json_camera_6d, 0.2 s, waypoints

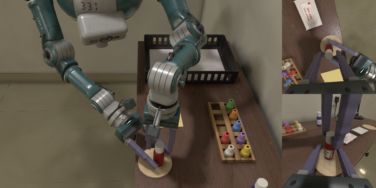R 53 173 730, 72 66 -21, -65 52 -55, 49. L 49 136 699, 0 73 68, -98 -12 14, 44. Camera 658, 0 -73 -68
{"right": {"position": [0.053, 0.173, 0.730], "rotation": [0.256, -0.535, -0.805, -0.649, 0.522, -0.553], "gripper": 0.049}, "left": {"position": [0.049, 0.136, 0.699], "rotation": [-0.187, 0.668, -0.720, -0.982, -0.124, 0.140], "gripper": 0.044}}

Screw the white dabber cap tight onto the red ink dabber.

{"right": {"position": [0.044, 0.165, 0.733], "rotation": [0.258, -0.536, -0.804, -0.644, 0.525, -0.557], "gripper": 0.052}, "left": {"position": [0.049, 0.128, 0.697], "rotation": [-0.186, 0.606, -0.773, -0.982, -0.123, 0.140], "gripper": 0.054}}
